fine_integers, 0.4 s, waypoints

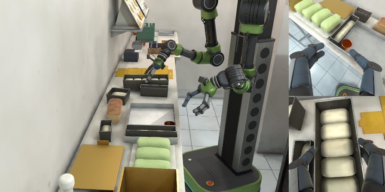R 456 -213 72, 54 -22 -81, -39 -92 0, 102, tips 0 -61 146, 12 58 147, -12 58 147. L 471 369 138, 75 13 -65, 17 -99 0, 63, tips 0 41 146, 12 -40 147, -12 -39 147. Base. Camera 1093 1422 726, -32 -85 -41, -94 35 1
45639,-21339,7173,28254,-5684,9086,10206,0,-6117,14588,1152,5832,14687,-1151,5766,14662,47133,36929,13762,-27789,-2415,-12858,6334,0,4095,14574,1152,-3961,14656,-1152,-3937,14679,0,0,0

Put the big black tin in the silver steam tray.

46910,-18400,17120,28818,-4109,9381,8716,0,-3200,14690,1152,3269,14685,-1151,3096,14659,47082,36974,13756,-27790,-2419,-12870,6335,0,4059,14530,1151,-4018,14607,-1152,-3915,14638,0,-4,0
